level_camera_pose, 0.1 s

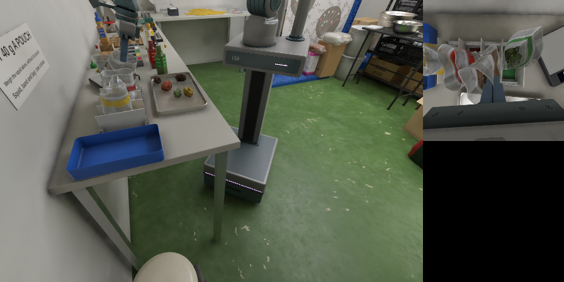R -316 233 716, -29 94 -15, -45 0 89, 1. Base. Camera 1236, 0 66 75, 100 0 0
R421558429471594485455500589001 B500500500

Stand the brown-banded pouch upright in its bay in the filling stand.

R418557428485599493454500589003
